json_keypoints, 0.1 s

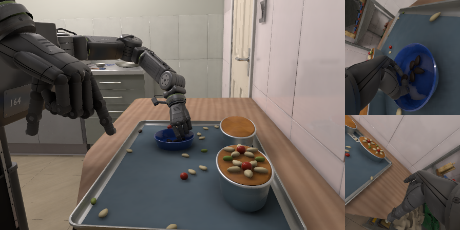R 419 -309 1166, 0 0 -100, 99 13 0, 61, tips 12 -11 103, 13 89 104, 5 36 62, -8 33 55, -18 33 50. L 468 220 945, 26 3 -97, -13 99 0, 4, tips 15 -27 91, 15 -49 92, 5 -37 55, -8 -36 49, -18 -34 45. Base. Camera 607 -600 1273, -19 94 -28, 98 19 -2
{"right": {"points": [418.3, -308.9, 1285.7, 378.5, -313.9, 1165.6, 458.6, -303.7, 1165.8], "thumb": [12.5, -10.6, 103.1], "index": [13.1, 89.1, 103.8], "middle": [5.2, 36.3, 62.0], "ring": [-8.2, 33.2, 55.1], "little": [-18.1, 33.1, 49.6]}, "left": {"points": [437.6, 216.3, 1061.2, 466.8, 232.0, 945.3, 469.9, 208.2, 945.3], "thumb": [15.0, -26.7, 90.9], "index": [15.4, -49.1, 91.8], "middle": [5.2, -37.4, 54.6], "ring": [-8.0, -35.6, 48.5], "little": [-18.3, -34.0, 44.7]}, "base": [0.0, 0.0, 0.000]}

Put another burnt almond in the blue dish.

{"right": {"points": [418.3, -309.2, 1285.6, 378.5, -314.1, 1165.5, 458.6, -303.9, 1165.7], "thumb": [12.5, -10.1, 103.5], "index": [13.3, 88.5, 103.9], "middle": [5.2, 36.3, 62.2], "little": [-18.3, 33.1, 49.2]}, "left": {"points": [437.6, 216.2, 1048.8, 467.0, 231.6, 932.9, 470.1, 208.4, 933.0], "thumb": [14.5, -26.2, 90.9], "middle": [5.1, -37.6, 55.1], "ring": [-8.1, -35.2, 48.9], "little": [-18.0, -34.2, 45.4]}, "base": [-0.2, -0.1, 0.000]}
